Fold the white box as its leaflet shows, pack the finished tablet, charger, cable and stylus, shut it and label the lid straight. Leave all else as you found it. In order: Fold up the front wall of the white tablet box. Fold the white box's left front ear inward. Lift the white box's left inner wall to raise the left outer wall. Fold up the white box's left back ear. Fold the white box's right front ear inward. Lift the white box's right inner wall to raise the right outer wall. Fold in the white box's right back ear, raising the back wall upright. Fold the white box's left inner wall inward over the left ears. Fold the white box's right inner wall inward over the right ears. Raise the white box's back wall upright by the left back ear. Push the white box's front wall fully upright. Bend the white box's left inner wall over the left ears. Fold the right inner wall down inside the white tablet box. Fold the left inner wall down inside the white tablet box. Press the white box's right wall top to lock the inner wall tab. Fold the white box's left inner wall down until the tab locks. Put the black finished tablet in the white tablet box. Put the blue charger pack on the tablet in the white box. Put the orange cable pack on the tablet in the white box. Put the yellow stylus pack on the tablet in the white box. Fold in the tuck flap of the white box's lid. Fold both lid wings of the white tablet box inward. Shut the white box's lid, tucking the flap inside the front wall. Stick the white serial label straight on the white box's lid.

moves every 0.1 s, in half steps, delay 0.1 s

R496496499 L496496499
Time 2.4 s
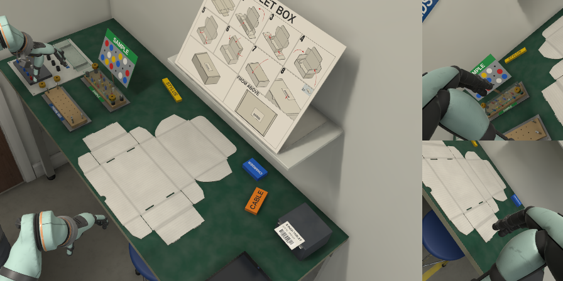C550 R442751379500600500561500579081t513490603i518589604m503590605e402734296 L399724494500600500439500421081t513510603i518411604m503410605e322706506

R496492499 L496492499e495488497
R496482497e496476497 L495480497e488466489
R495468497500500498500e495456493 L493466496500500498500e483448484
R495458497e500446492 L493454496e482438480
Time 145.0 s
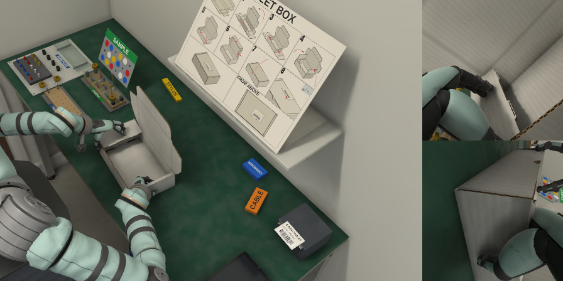C550 R476800447558572537446501584003t513532603i516548604m503548605e484743346 L437789487516598513422520441080t512506602i518414605m503412605e339765477

R521500480500492500500 L508512471495494505500
R520500482500492500500 L508512471493494505500m502517501
R522500482502494498500 L508512471493494505500t502498501
R520500482502494500500 L508512473495494505500
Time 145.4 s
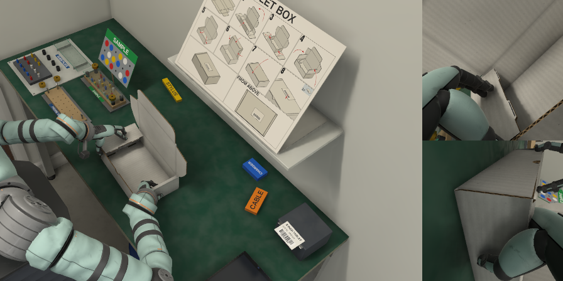C550 R479800444556573539442500582003t513532603i516548604m503548605e487739343 L439789483515598513425520438080t513506602i518414605m503412605e343768471

R517500485500494500500 L507512477495496505500m503518501
R515500489 L504512482
L500512488495498503500t502498500
hold
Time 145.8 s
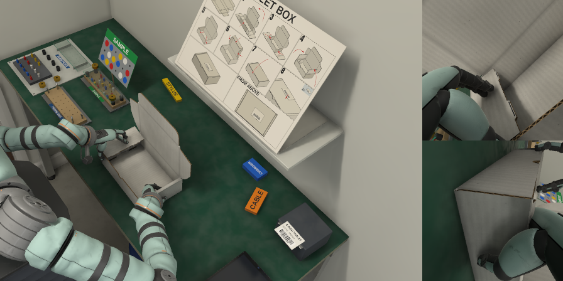C550 R482800442555573542439500579003t513532603i516548604m503548605e488736341 L440789478514598514427520434080t514506603i518414605m504413605e345769467

Rt503527485m501487493
L500512498t501499500m500515501
Lm499514502
R503500496500498500500 Lt500499500
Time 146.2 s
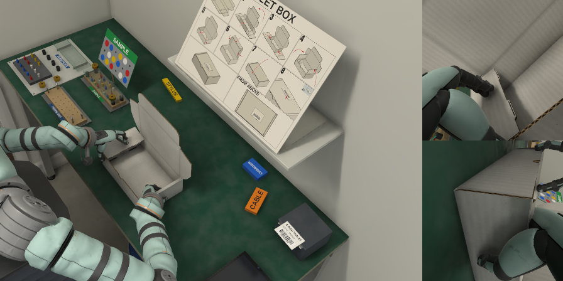C550 R483800442555573542439500579003t513532603i516548604m506548605e488736341 L440789477515598514428520434078t514505603i518414605m506416605e346769466

Lm499512502
Lm499511502
Lm498510502
Lm498509502
Rm498486493
Lm498508502
Lm498507502
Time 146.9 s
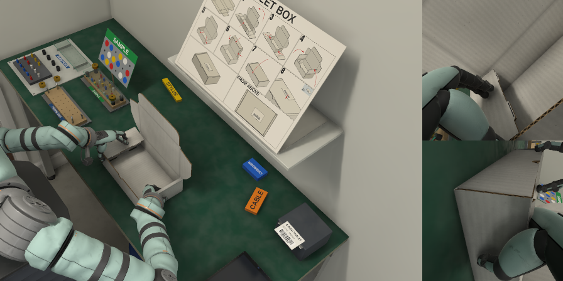C550 R483799442554573542438500579003t513532603i516548604m506548605e489735341 L441789477515598514428520434078t514505603i518414605m505416605e346769466

hold
Lm498506502
hold
Lm498505502
Lm498504502
hold
L497514504m498503502
hold
Lt500501501m497502502
Lt499503502
Lt499503501m497502501
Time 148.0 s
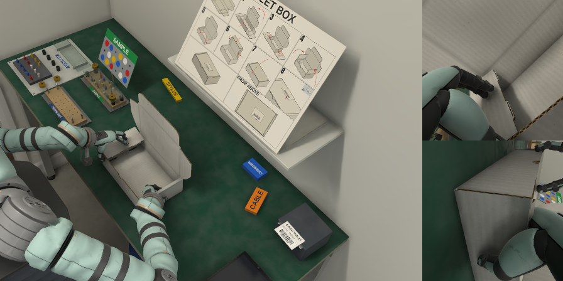C550 R483800441554573542438500579003t513532603i516548604m504548605e489735342 L440789477515598514427520434079t514506603i518414605m504415606e345769466

Lm497501501
L497514505495500505500i500499500
R502502498 L493510507502506500500t500502500i500497499m498498502
R502502502 L486504507511514494500t500501500i500499500m499501502
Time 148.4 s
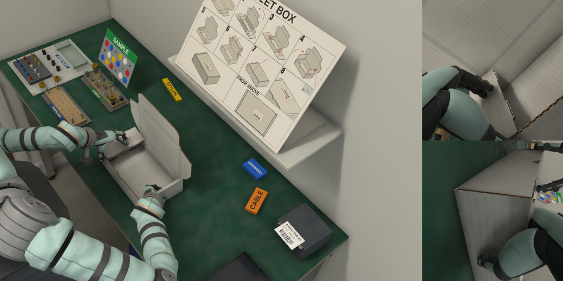C550 R483800442554573542438500579003t513532603i516548604m504548605e489735342 L440789477515598514427521435081t513508604i518414605m502413605e345769466

R502502502500502500500 L482500509511524494500i500499500m499500501e458476555
L482498507509532498500m501500499e459466569
L481498504506536499500
R502502500 L481498504504538499500m502501499
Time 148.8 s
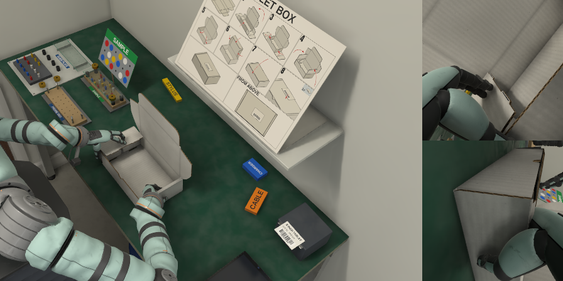C550 R483800442554573542439500579003t513532603i516547604m504548605e488735342 L437789478522595520416529453081t513509604i518412605m502412606e337765477

L483498505502538498500
R502502500500500500500 L485498505502538498500
L487500505504538499500m500499500
L486500507502538498500t500499500i501501500m500500499
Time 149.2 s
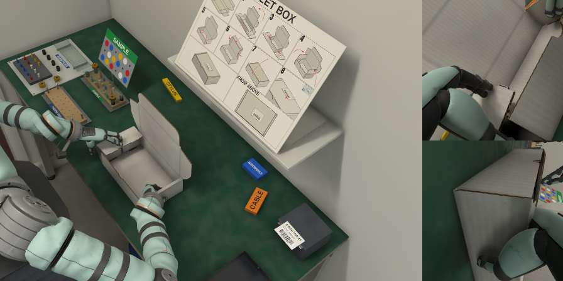C550 R483800442554573542439500579003t513531603i516547604m504548605e488735342 L434789479529595516407531480081t513509604i517412605m503413606e330754491

L488498508502538498500
L494500509501538496500i501502501m500501500
L498502512501538494500
L498500512501536494500t500497501m500503501
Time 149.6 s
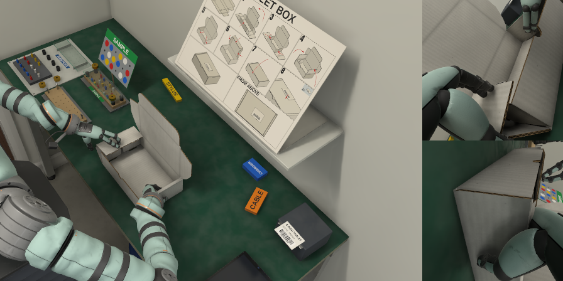C550 R483800442554573542439500579003t513531603i516547604m504548605e488735342 L432790481535593508406534508081t513508604i518414605m503413605e328742503

L498498510499530494500t500495501m500501500
L503498507497522493500t500487502i500506501m500503500
L505498505497518493500t500478502i499513503m500506500
L503500505499518494500t501471500i499518503m500510501
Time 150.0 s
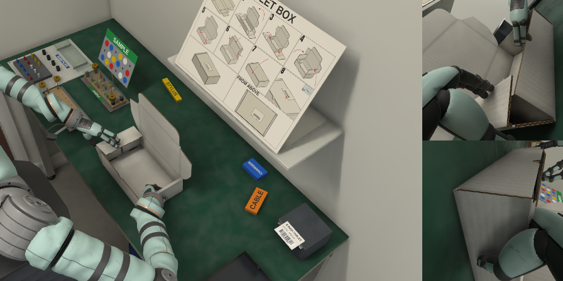C550 R483800442554573542439500579003t513531603i516547604m504547605e488735342 L433790483541591500412539527071t513500605i518416606m503416605e330732510

L503500505499518494500t501472497i500520502m500511500
L507498506499516494500t502474494i500520500m500510500
L521498498500506492500t501488497i500510500m500504500
L537496487502494492500t501487494i500514496m500513498
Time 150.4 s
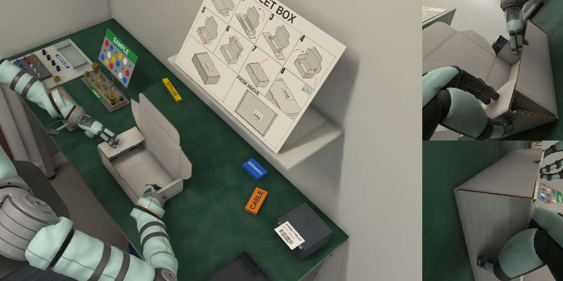C550 R483800442554573542439500579003t513531603i516547604m504547605e488735342 L434790484545589495418543537034t514476605i517431608m503427606e333727513

L547496479509488496500t499499498i500507496m500509499
L548496477516486501500t499495498i500510497m500512499
Rt503530484m500489494 L537498481522496502500t502495500i500500501m500499501
Ri500485492m500491494 L525504487524510501500t505495500i500491503m500488501
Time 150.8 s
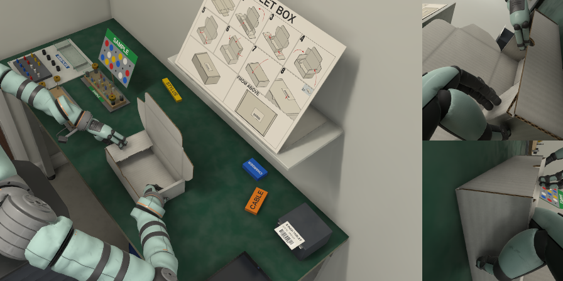C550 R483800442555573541439501580003t513529603i516545603m504545605e489735342 L442789482547588504416543534027t509479604i517442605m503438605e337736509

L518508491524522501500t506494500i500489502m500486501
Ri500486493m500492495 L513510495522528502500t507488499i500495501m500493500
Ri498489494 L509510498522530502500t506487499i500499500m500498500
Ri499487494 L504508499522532502500t506489499i500497500m500497500
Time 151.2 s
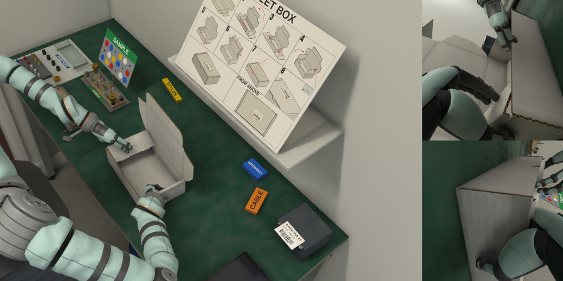C550 R483800442555573541440501580003t512529603i516545603m503545604e489735342 L445790481547587514423532555044t509487605i517434608m503427606e344731513

Ri501484491m501493496 L504510499526524503500t503495499i501483497m500504499
Rt504532483i499486493 L506512499532514504500t502492499i500520497m500503500
Ri498488494 L508514500535510507500t501482497i500533494m500507499
Rt503531483i497490495m500492496 L505514503535508507500t502470491i499541489m500509498
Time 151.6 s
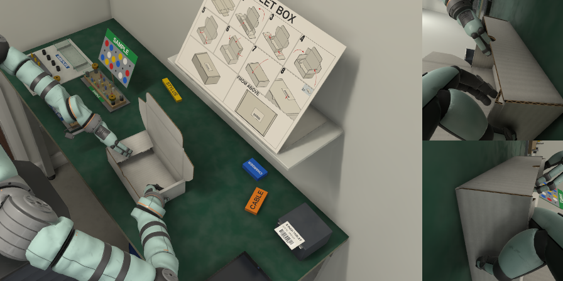C550 R484800442555573541440501580003t513529604i522545603m504545604e489735342 L446793482547584526432516572041t512486605i517435607m503430605e352724516

Ri496491496 L503512505532506503500t502466489i499524491m500509498e525500499
Rt504532483i499486493 L503512507525504499500t501477493i499505498m500502499e513508495
L504514509519502496500t500483496i499501500m500497501e506516493
L506514511515502495500t501483496i500501500e500518492
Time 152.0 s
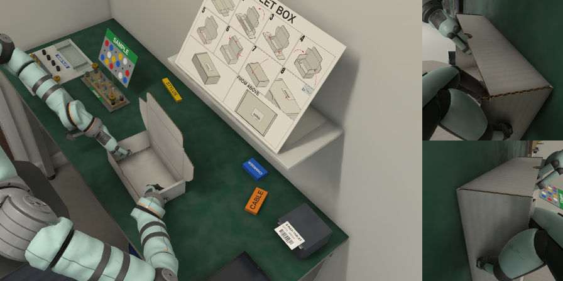C550 R483800441555573540440501580003t512530603i517546604m503546605e489735342 L446795483547577542434499576021t512479603i517453604m503437604e356724516

Ri500485492m501493496 L503516513509504496500t502476492i500508497m500501500
L501516515503504495500t503474490i500511495m500503499
L501516516499502494500t504471487i499516493m500505499
Ri498487494 L501516516499502494500t505474489i499518491m500504499
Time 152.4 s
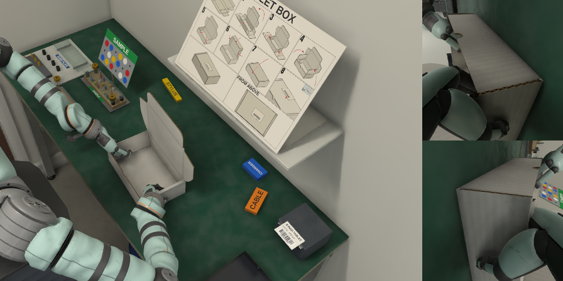C550 R483800441555573540440501580003t512529603i518545604m503545605e489735342 L446796485551573545436498577017t511474603i518452604m503436604e355727515

L501514515501500496500t506473488i499522490m500507499
L501512513500496500500i501523490
R497502504i501483491 L501512513
L501514513500496500500
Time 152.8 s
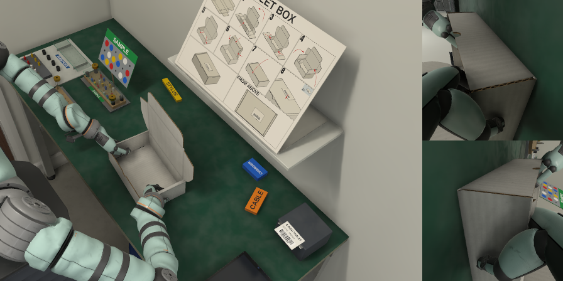C550 R483800441555574540440501580003t512530603i514546604m503546605e489735342 L446797486553572545436500576007t509468601i517454604m503444603e352729514

L503514513
Ri499486493 L506516511
Ri498487493 L508516510
hold
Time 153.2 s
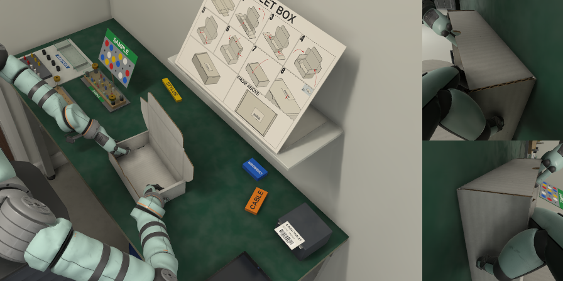C550 R483800441555573540440501580003t512530603i518545604m503545604e489735342 L446797486553572545435501576006t509468601i518453605m503445603e351730514

Ri500485492
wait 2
R499502504502496500500 L503508505500498502500
R499500504500496500500 L498502498500496500500
R499500504500494500500 L493502494500494500500
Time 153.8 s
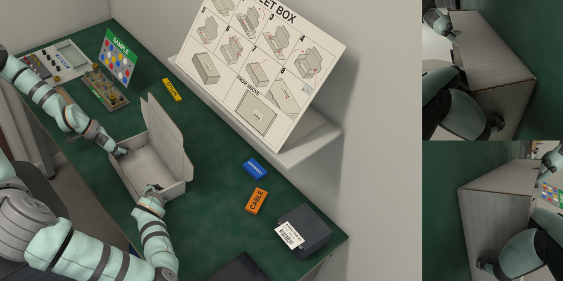C550 R483800441554574540440501580003t512530603i517545604m503545604e489735342 L446797486553572545434501575007t509469601i518454605m503445603e351730514

R497500504502490500500 L486504491500492500500
R493500503502488500500 L479504485500490500500
R491500502502488498500 L477502483502490502500t508472486i498526488m500504499
R491500502502490498500 L480502486502492502500
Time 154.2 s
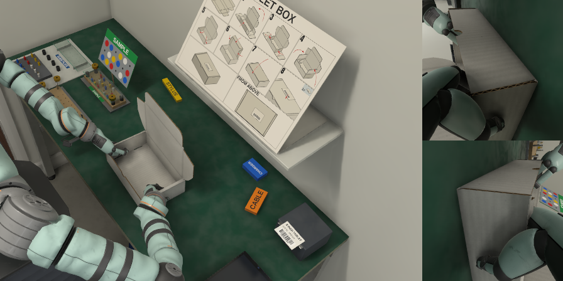C550 R483800442552574543435502576003t512530603i517546604m503545604e491732343 L443797484550572549429502571007t508469601i518454605m503445603e348733512

R493500503502494500500t502525489i500489495m501495498 L486504491
R493500503504506499500t501509497i500496498m500498499 L489504494500498500500
R493500503507516497500t500499500i500501500m500501500 Lt509470485i498526486
R494498501504512499500t500499500
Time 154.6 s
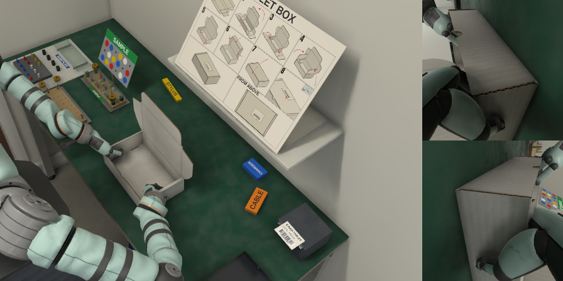C550 R483800442553573543437501577005t512529604i517546604m503546605e490733343 L442797483549571550427502568005t507470602i517455606m503448602e346735511

Rt501499499i500502500m500502499
R496498499502502498500t501500499
Rt501499499i500503500m500503500
R496492497t501498500i500505501m500506501
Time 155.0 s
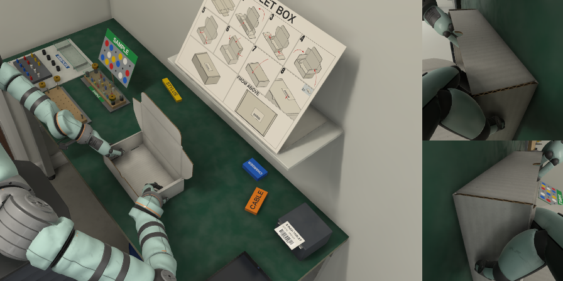C550 R482800443555572541440500580010t512525604i517548604m503548604e488737342 L441797483549571550427502568005t508469602i517455606m503448602e345735511

R495484497500500502500t501496501i500506501m500507501
R491464494494500509500t500495501i500507501m501507501
R487446491486500518500t500497501
R487436495481500525500t500496500i500507500m501506500
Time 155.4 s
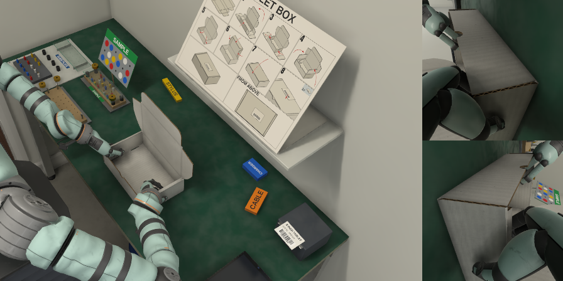C550 R481796442553575540440500580020t513522604i517554605m503555605e490733341 L441797483549571550427502568005t508469602i517455606m503448602e345735511

R487434503478504528500t500499500i500503500m500503500
R485446521477504530500t500494500i500507500m500507500
R481464541477504530500t500497500i500503500m500503500
R475490560479504530500t500493500i500507500m500507500
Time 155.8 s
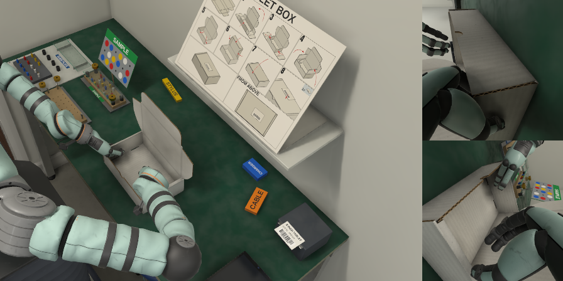C550 R478784443537589527441500581029t513519604i517560605m503560605e498715350 L441797483549571550427502568005t508469602i517455606m503448602e345735511

R471516572479504532500t500498500i500502500m500502500
R475540564477502532500t500493500i500507500m500507500
R484558550480502529500t500498500i500502500m500502500e476518589
R491562533483502525500t500493500i500506500m500506500
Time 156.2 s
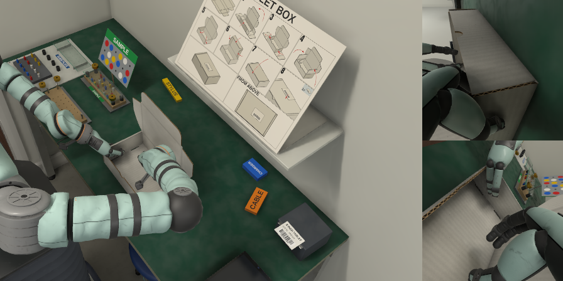C550 R472788456515598510443500582040t512513604i517566605m503566605e498707374 L441797483549571550427502568005t508469602i517455606m503448602e345735511

R495558515485500523500
R495544505493500515500 Lt510471484i498527485
R496532499
R498520498
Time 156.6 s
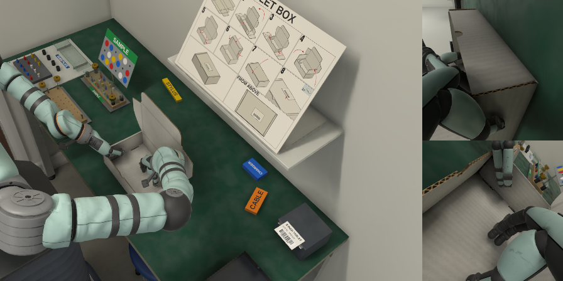C550 R470802461499600500444500583052t512507604i517571605m503572605e492720381 L441797483549571550427502568005t508469602i517455606m503448602e345735511

R497516495
R499516496
Rt501501501m500502501
Ri501501501
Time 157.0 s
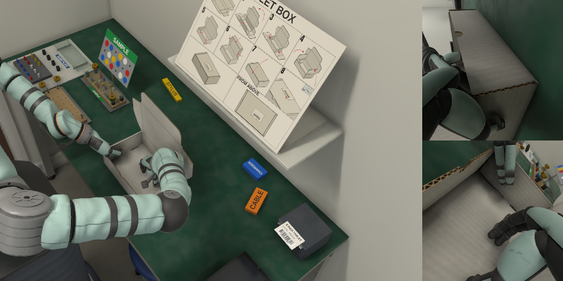C550 R470802462500600500444500583053t512505604i517571605m503570604e491722381 L441797483549571550427502568005t508469602i517455606m503448602e346735511

Rt501502501m500503501
Ri501502501 L496504497500502502500t510474487i498525487m500499501
Rt501502500m500504501 L500500500501512504500t509478490i498522489m500497501
Rt501502500 L502496502501522504500t507485495i499515494
Rt501502500i500502500 L504494503502518502500t501494498i499505498m500500499
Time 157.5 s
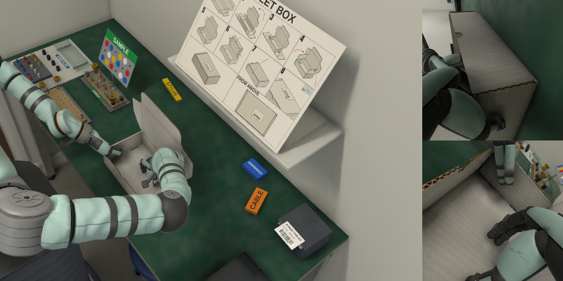C550 R470802462500600500444500583053t512506605i518571606m504571605e491722381 L441796483550572549430501571006t509469603i518455606m503447602e346733512

Rm500504501 L505494505t498500499i499499500
Ri500502500 L513494509t497500499m500501499
Rt501502500 L520494514t497501499i499499499m500499500
Ri500502500m500504501 L523500519m500499500
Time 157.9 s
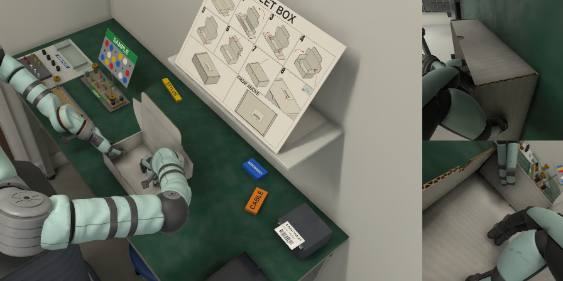C550 R470802462500600500444499583053t512506604i518571605m504571605e491722381 L443796484553572545435500576010t510472603i518452607m503447602e349729514

Rt501502500 L523504519t504503502i500506499m500497504
Ri500502500 L521508519i500504499m500499504
Rt501502500m500504501 L516512513i500504499m500503503
Ri500502500 L507512507t502501500i500503498
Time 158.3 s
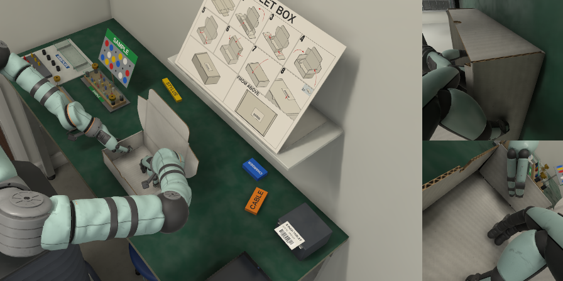C550 R470802462500600500444499583053t513506604i518572605m504572605e491722381 L447796487553572545436500577014t510474604i518451607m503445604e353729514

L501512504i500501499m500506500
Rt501502501 Lt500494499i500508498m500501499
L497504504t501487497i499513495m500502498
Rm500504502 Lt502481494i499516493m500503497
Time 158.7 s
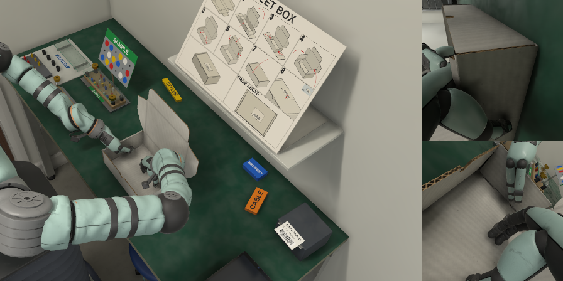C550 R470802461500600501444499583053t513507604i518572605m504572605e491722381 L449799488553572545436500576011t513476604i517454606m503450606e354730513

Lt502482493i498517492m500504498
Lt502483494i499518492
L500504500t502484494
Rm499505502 L498510500i497517493
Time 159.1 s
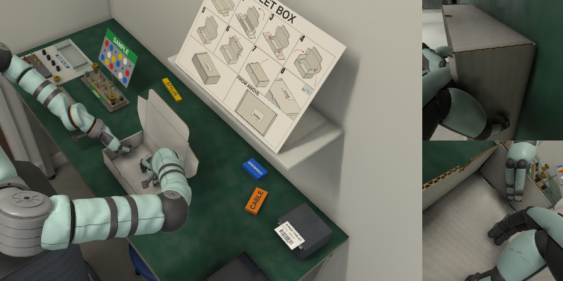C550 R470802462500600500444500583053t513506605i518573605m504571605e491722382 L449799489553572545435500576005t513471604i519455606m503453603e353730513

Ri500499500 L498516502
L498522502
Rt502502500 L498524502500500502500
Ri500499500m500505501 L497526504
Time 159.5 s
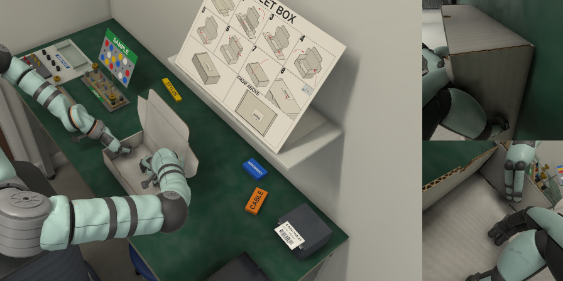C550 R470802461500600501444500583053t512507605i518573605m503572605e491722382 L449800488554571545435500576005t511472604i519457606m503453603e353731513

R498518498 L497526505
hold
hold
Rm501505501
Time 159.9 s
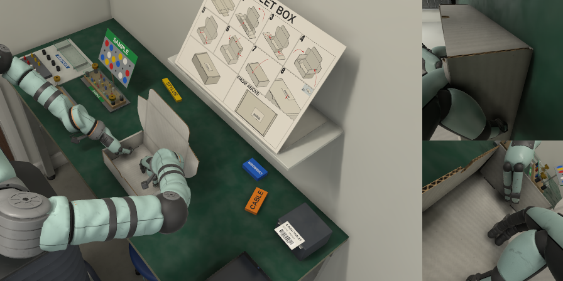C550 R470802461500600501444499583053t512507604i518572605m503572605e491722382 L449801488552573544435500576005t508473604i519458606m503454603e354731513

Rt503501500 L499522506
hold
Ri500499500
Rm501505502
Rt504501501
Lt503490497i498507497
L496522507t499500500i500499500
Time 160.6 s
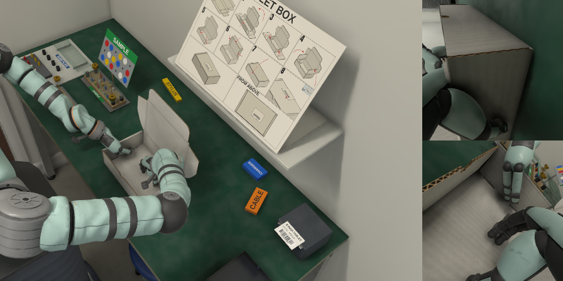C550 R470802461500600501444499583053t512507604i518572605m503572605e491722381 L449801488552573544435500576005t508473604i519458606m503454603e355731513

Rt504501500 L496522509t500501500m500499500
Lt501501500i500498501m500498500
L496520511i500499500m500499500
L496522511t501500500i500498501m500498500
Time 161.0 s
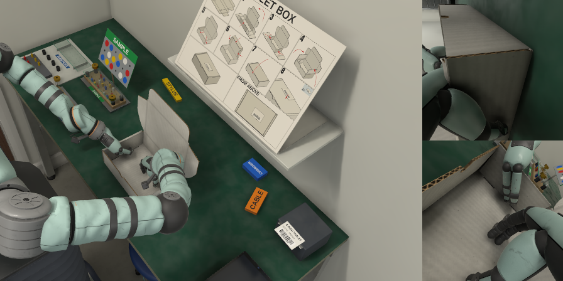C550 R470802461500600501444499583052t512507604i518572605m503573605e491722382 L449801488551574544435500576008t507476604i519457606m503453603e355730513

Rm501504501 Lt501503500i501496501m500497500
Rt504500500 L496522511i501495501m500499500
Lt500502500i501495501m500501500
Rt504499501 Lt500499500i501494501
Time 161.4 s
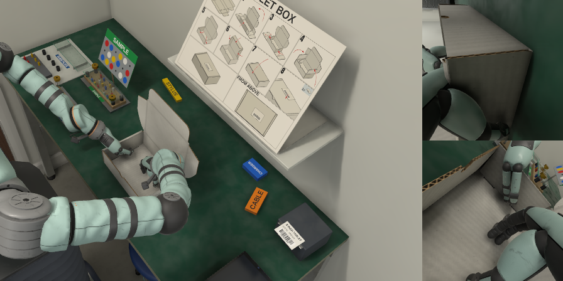C550 R470802461500600501444499583052t512508604i518572605m503573605e491722381 L448801488551574544435499576011t508477604i519456606m503450603e355730513

Rm501503502 Lt500497500
Lt500497500i502493501
Li502493501
Rt504499500m501503501 Li502492501
Rt504498500 Li502492501
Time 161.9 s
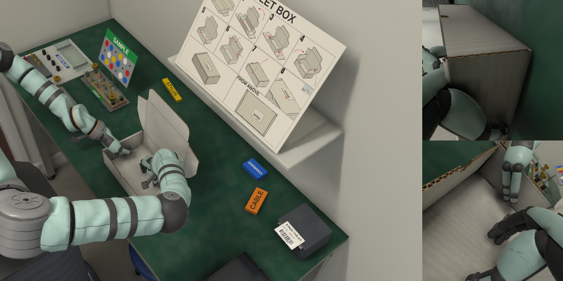C550 R470802461500600501444499583052t513507605i518572605m504572605e491722382 L448801488550574544435499576009t509475604i519456606m503452603e355730513

Li503492500
Li503490501
L498516508t501502500i503485498m500496501
Rm500503501 L501502504t502502500i502480497m500495501
Ri500501500 L504492503t503503501i500477497m500493502
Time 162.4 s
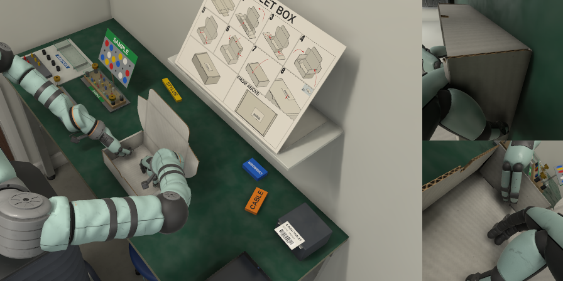C550 R470802461500600501444499583052t513507604i518571605m504572605e491722382 L448801488550574544435499576012t509476604i520452605m503451603e355730513

L502486500t503502500i498490499
L495476497498502498500i497504502m500496501
Rm500505502 L489460492493502507500i498510503
R499506496498502500500t503499500i499504500m500507501 L489446492486500518500
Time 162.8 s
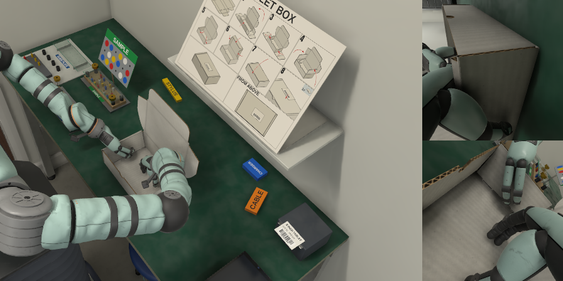C550 R470802462500600500444499583052t513506604i518570605m504571605e491722381 L448798488552573544435500576027t512478604i519434604m503443605e354728514

R503488496498504500500i499505500 L493436496483500523500i499506500
R507462495t499504500i500497500m500500501 L498440500482500527500i500502499
R506432489498498500500t498514500i500489500m500492499e520444492 L502452502482500529500t501493499i500505499m500502500
R513422474496496497500t499521498i500484499m500488498e524436481 L505466505482500529500t501492499i500504499
